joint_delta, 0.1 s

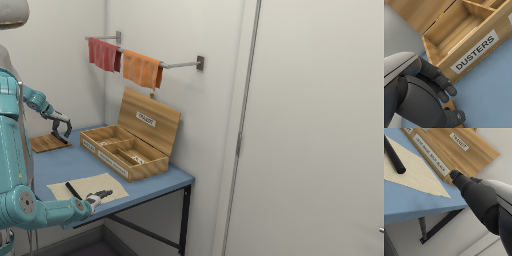R joints -4 46 -45 101 -18 -3 46, 330 -158 819, 31 28 -91, 67 62 42, 30, tips 56 104 75, 26 143 97, 4 154 102. L joints -23 71 -11 105 20 -32 62, 363 476 881, 4 1 -100, -98 -22 -4, 23, tips 15 -28 124, 21 -66 125, 4 -66 125. Torso joints 425. Base. Camera -52 -1382 1675, 49 80 -36, 87 -49 9

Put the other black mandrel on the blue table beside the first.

R500500500500500500500499t500500500i500500500m500499501 L509533486436552564478499t500501500i500500500m500500500 B500500500
